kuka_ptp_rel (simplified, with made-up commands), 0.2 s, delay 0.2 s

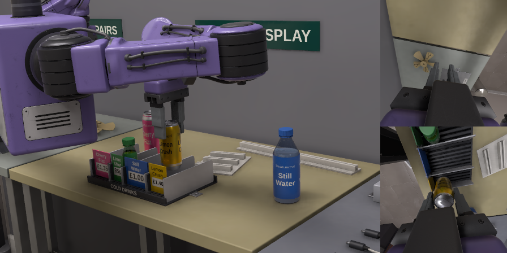R joints 93 35 89 130 -52 -109 17, 324 -52 156, 0 0 -100, 92 39 0, 49. L joints 117 118 89 127 -20 -155 10, 276 491 243, 1 1 -100, -92 -39 -1, 24. Torso joints 789. Base. Camera -150 -1230 494, 39 88 -25, 91 -42 -6

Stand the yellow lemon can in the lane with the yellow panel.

R: PTP_REL {A1 -2.55, A2 0.05, A3 -1.01, A4 -0.18, A5 -3.57, A6 0.79, A7 -0.50}
R: GRIP(42.3)
L: PTP_REL {A1 -0.58, A2 -0.25, A3 0.81, A4 -0.09, A5 0.62, A6 -0.19, A7 0.34}
SET_torso({t1 -2.3})
